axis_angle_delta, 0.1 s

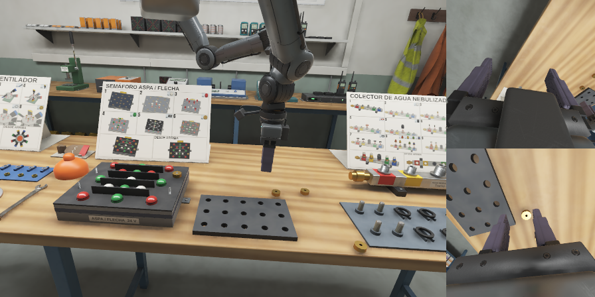R 212 -434 106, 0 0 -100, 46 89 0, 41. L 461 -51 271, 0 0 -100, 0 -100 0, 94. Base. Camera -104 -979 399, 30 88 -38, 95 -30 4

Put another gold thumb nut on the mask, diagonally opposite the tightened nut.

right position: 2.6 -0.8 -1.1; rotation: 0.00 0.00 1.00 5.5
left position: 0.0 0.0 0.0
base: 0.0 0.0 0.0
